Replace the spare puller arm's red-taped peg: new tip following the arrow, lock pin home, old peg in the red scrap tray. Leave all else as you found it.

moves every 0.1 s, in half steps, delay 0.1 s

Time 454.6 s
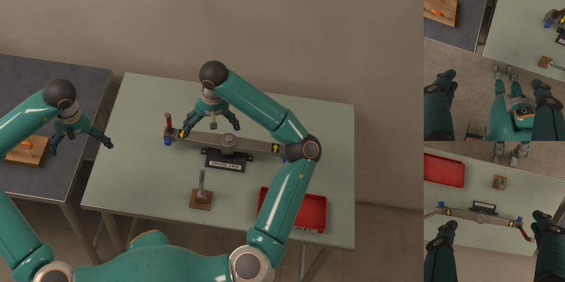C558 R508782440500600501400500491126t500425646i512574647m488574647e565757407 L421774420500600501600500508126t500575645i512426647m488426647e364751384

B505520495
B504516497
B503510498
B501505499
hold
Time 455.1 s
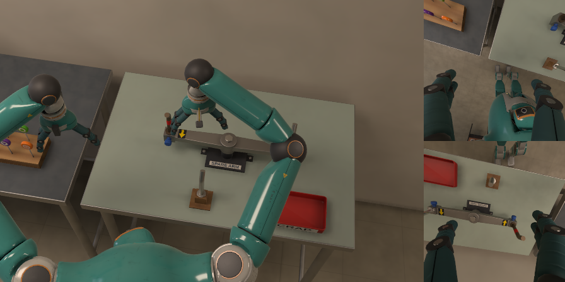C558 R501782441500600501400500492126t500425646i512574647m488574647e559757407 L414774422500600501600499507126t500575645i512426647m488426647e357751386

hold
hold
hold
hold
E489501
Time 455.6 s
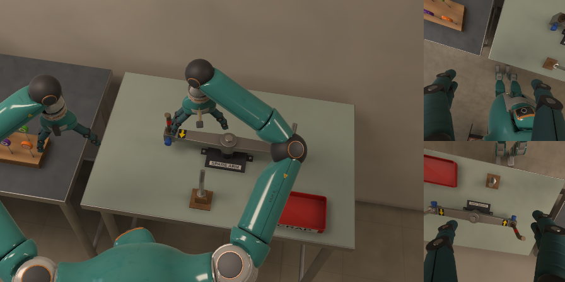C558 R502782441500600501400500492126t500425646i512574647m488574647e559757407 L414774421500600501600500507126t500575645i512426647m488426647e357751386

E465504
E432507
E399511
E375513
E365514
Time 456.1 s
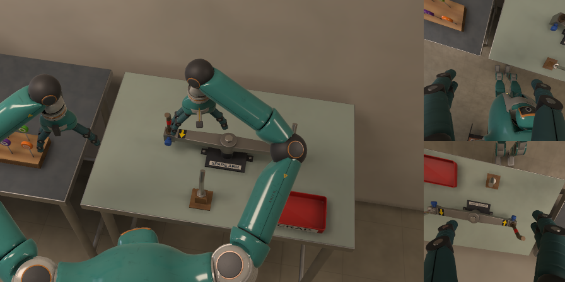C558 R502782441500600501400500492126t500425646i512574647m488574647e559757407 L414774421500600501600500507126t500575645i512426647m488426647e357751386

E369514
E387512
E417509
E452505
hold
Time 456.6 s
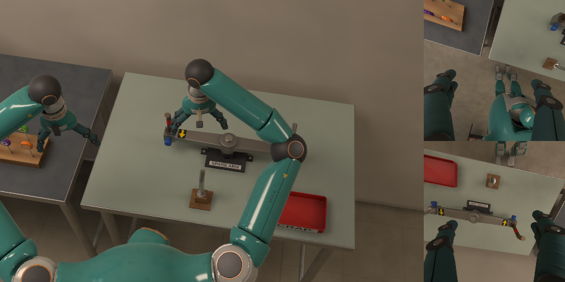C558 R502782441500600501400500492126t500425646i512574647m488574647e559757407 L414774421500600501600500507126t500575645i512426647m488426647e357751386

hold
hold
hold
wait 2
R500500500499504503500 L505502502503500501500
R499502503497508506500t500504500i500496500m500496500e510494492 L512504505507500501500t500496500i500504500m500504500e502490495
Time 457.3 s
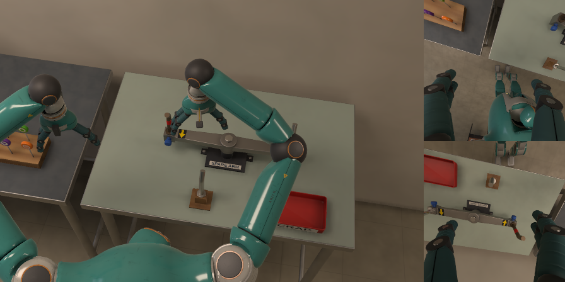C558 R502782441499600501400499493126t500425646i512574647m488574647e559757407 L415774422500600502600500507126t500575645i512426647m488426647e357751386

R500504504495514512500t500512500i500488500m500488500e516490487 L523510508512498500500t500488500i500512500m500512500e502482492
R501502506495522516500 L532514512516498500500t500488500i500512500m500512500e504478491
R502506508494528522500t500510499i500490499m500490499 L540520515521498500500t500490500i500511500m500511500e507476492
R503508510490530524500t500507499i500489499m500489499 L544524517524496498500t500493500i500511500m500511500e506482494
R503502510491530525500t500506500i500489500m500489500 L545524516526496497500t500494500i500511500m500511500e509488500
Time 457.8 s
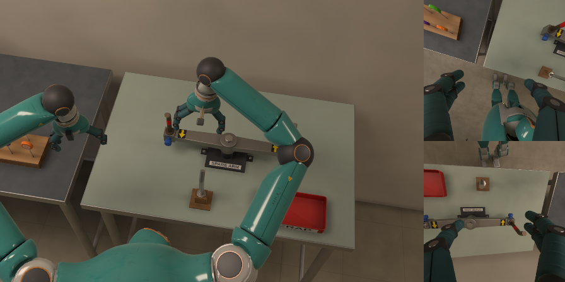C558 R501783443482598497403483515101t500440645i512558647m488558647e564758404 L423779425500598518600498509101t500560646i512442647m488442647e359746384

R501508511491532525500t500506500i500488500m500488500 L543528515526498497500t500495500i500511500m500511500
R501506511490532524500t500506500i500487500m500487500 L543528515526498497500t500494500i500511500m500511500
R502508512488532525500t500508500i500488500m500488500 L544534517526496497500t500493500i500511500m500511500
R503506514488532525500t500508500i500488500m500488500 L544534517526496497500t500492500i500511500m500511500
R503506514490530524500t500509500i500488500m500488500 L542534514526498497500t500491500i500512500m500512500
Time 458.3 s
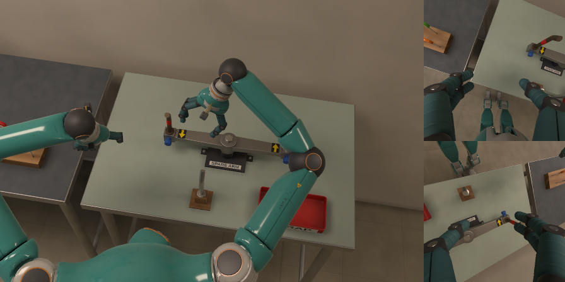C558 R502784446459591496418465545073t500450646i512540647m488540647e572763401 L435787430501591541599494511075t500551646i512459647m488459647e363747388

R503506514490532524500t500509500i500488500m500488500 L542534514526498497500t500491500i500512500m500512500
R503508514489532522500t500509500i500490500m500490500e530512476 L542536514526498497500t500491500i500511500m500511500
R504508516489532522500t500510500i500495500m500495500 L539536513526498497500t500491500i500506500m500506500
R504508516487532523500t500512500i500496500m500496500 L539538513526500497500t500489500i500504500m500504500
R502510517487532523500t500512500i500498500m500498500 L537540514524500498500t500488500
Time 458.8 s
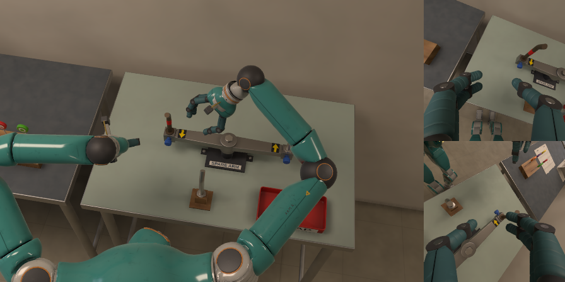C558 R502786450440580503444455570046t500464646i512527647m488527647e580767395 L446797434502579562599489510048t500537646i512472647m488472647e370750394

R503510519489532522500t500505499i500494499m500494499 L537540514524498498500t500494498i500506498m500506498
R503510519489532522500t500502500i500499500m500499500 L537540514527498499500t500497500i500501500m500501500
R502512517489534522500t500505499i500497499m500497499 L537540514527500499500t500498500i500499500m500499500
R501514518488534520500t500513497i500493498m500493498 L537542514525500500500
R501516518488532520500t500502500i500502500m500502500 L534542513525500500500
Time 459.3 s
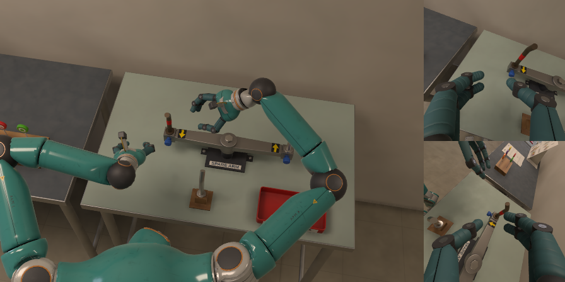C558 R502789456428567516479456587030t500475644i512522646m488522646e586772389 L456808438502562578599486508038t500529646i512474647m488474647e382757403

R499520519489532522500i500504501m500504501 L533542514525502500500
R496522518489532522500 L533544514525502500500e551532522
R493524517489530522500 L530546513525502500500e554532520
R493528515489530522500e513504482 L530542513526502502500e559524516
R490534515490528524500 L527544512524502503500e564516513
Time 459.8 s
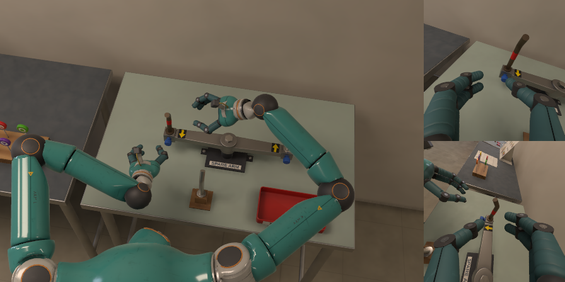C558 R501795461422554532513465593035t500474645i512526646m488526646e591775384 L465820442504542591599486502038t500528646i512473647m488473647e397765409

R487534514492526527500 L527540512524504503500e566508507
R483544511491522530500 L525544512523504504500e566512505
R481542511493518533500 L521540514523506505500e567512502
R477546508494512535500 L518542513523506505500e568512499
R476546506495508537500 L517542511522508506500e572510495
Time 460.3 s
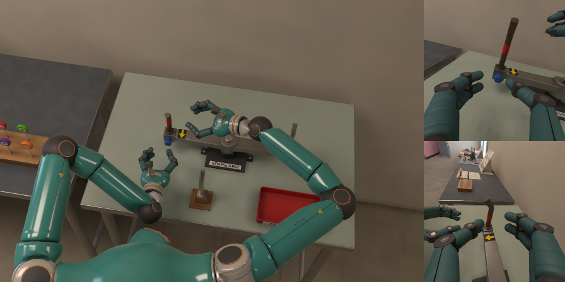C558 R496806464416533543539479590035t500473645i512526646m488526646e593784382 L471830446507520598599490495038t500528646i512473647m488473647e415769410

R481536506496504539500 L515536510522508506500e579500486
R482540505494500540500e481638494 L513538511520510507500e583502482
R487534505497496536500e471644489 L508532511517510507500e575504479
R491530505497496531500e463626486 L505528509515508506500e561510483
R493518504499498523500e469586489 L503518505510506506500e541510487
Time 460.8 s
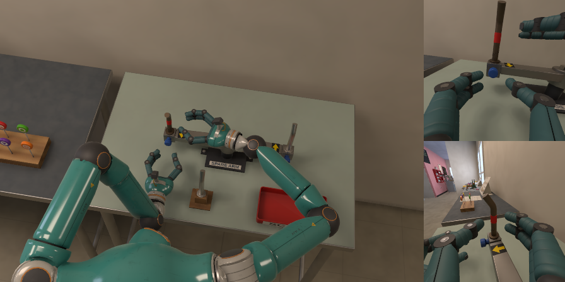C558 R492814465410506542542497591035t500473645i512526646m488526646e587816380 L474838450515503599599498485038t500528646i512473647m488473647e435770405

R495512503499498514500e476556493 L502510504506504503500e525506491
R498504501
hold
R499502498500500500500
hold
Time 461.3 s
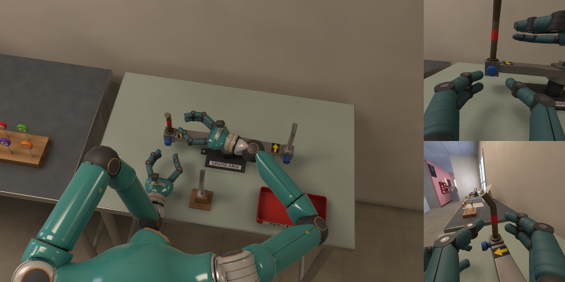C558 R491816465409500542542500591035t500473645i512526646m488526646e584824379 L474839450517500599599499483038t500528646i512473647m488473647e438771404

hold
hold
R491502505 L498500508501500502500
R481508508t500503500i500496500m500496500 L498500517500500504500
R470514512502498499500t500504500i500495500m500495500 L496498530
R460516515t500504500 L495498537500500504500t500495500i500504500m500504500e501488497
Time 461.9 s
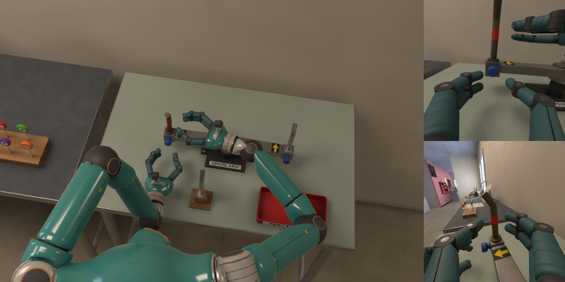C558 R488817466409500542542500591032t500475645i512524646m488524646e582825382 L474839453517500599599501483038t500528646i512473647m488473647e437770404

R459512516502500499500t500504500i500495500m500495500 L497498540i500505500m500505500e505490497
R465508515t500504500i500495500m500495500 L503498535t500494500i500505500m500505500e504494498
R476504511t500504500i500495500m500495500 L502500524t500494500i500505500m500505500e500498500
R483498507t500504500i500495500m500495500 L501498515t500495500i500505500m500505500
Rt500504500i500495500m500495500 L501502506t500499500i500505500m500505500
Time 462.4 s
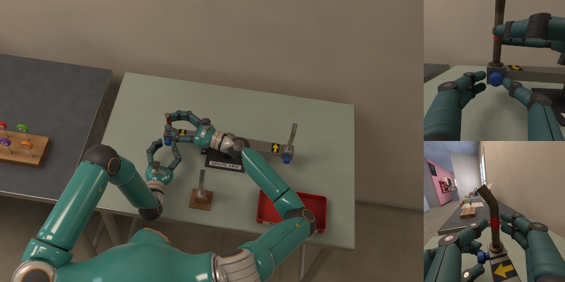C558 R480819470409500541541498591019t500481645i512517646m488517646e576826387 L474839461517500599598503483026t500521646i512479647m488479647e438769404

Rt500504500i500495500m500495500 Li500505500m500505500
Rt500504500i500495500m500501500 Li500505500m500505500
Rt500504499i500497499m500496499 Li500505500m500505500
Rt500513494i500490495m500489495 Li500505500m500505500
Rt500522488i500482491m500481491 Li500505500m500505500
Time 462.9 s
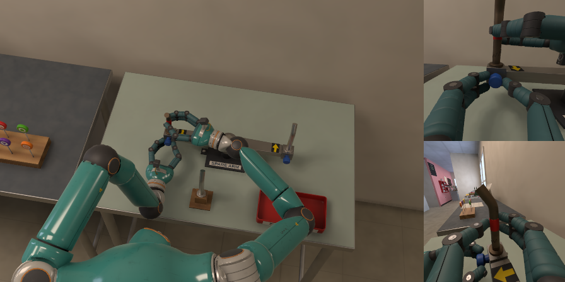C558 R479819470409500541541498591013t500484645i512514647m488514647e576826387 L474839462517500599599503483019t500522646i512486647m488486647e438769404

Rt500524487i500481491m500480491 Li500500499m500505500
Ri500481491 Lm500505500
Lt500498499i500502499m500501499
Lt500489496i500509497m500506497
Lt500482493i500514495m500511494
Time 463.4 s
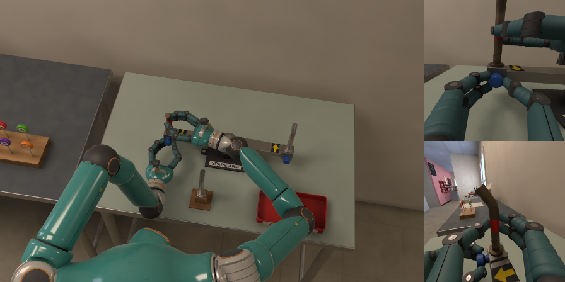C558 R479819470409500541541498591010t500486644i512513646m488513646e576826387 L474839462517500599599503483017t500522646i512487646m488490647e438769404

L498500492t500480492i500516494m500514494
L497500481
L495500471t500481492
L496500463t500480491i500516493
L496498468m500513494
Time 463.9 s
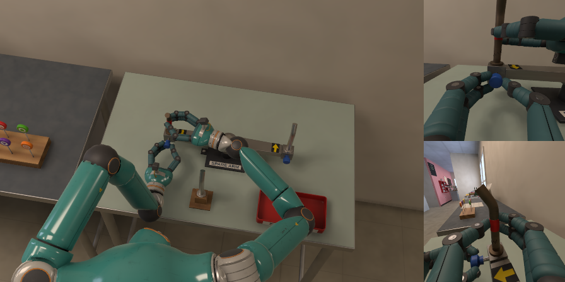C558 R479819470409500541541498591010t500486644i512513646m488513646e576826387 L473839457517500599599503483013t500520645i512488646m488492646e439769403

L496498477t500479491i500517493
L498500488m500514493
Li500518492
Lt500478490m500515493
Li500519492
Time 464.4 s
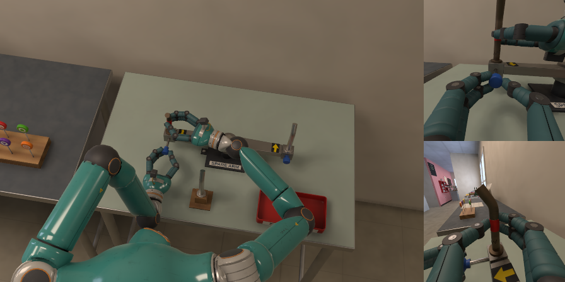C558 R479819470409500541541498591010t500486644i512513646m488513646e576826387 L472839453517500599599503483013t500520645i512488646m488492646e439769403

R500498500 Lt500477490
R500492500 Li500520491m500516492
R500484500 Lt500476489
R500468500
R499456498 Lt500475488i500521490m500517491
R501446497499500498500
R504444495496502497500
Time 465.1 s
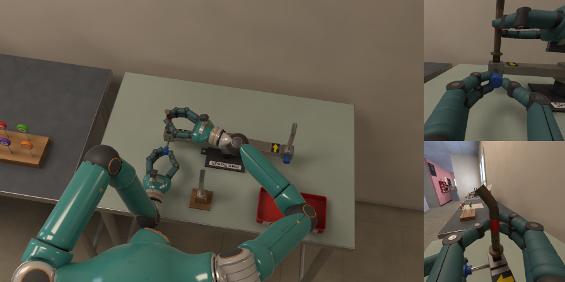C558 R479812470409500541541499591010t500486644i512513646m488513646e579819389 L472839453517500599599503483012t500519645i512488646m488492646e439769403

R514450488489510492500
R527464478481516485500
R543476470474516478500
R558488464470516471500
R573494458470512466500 L500500500
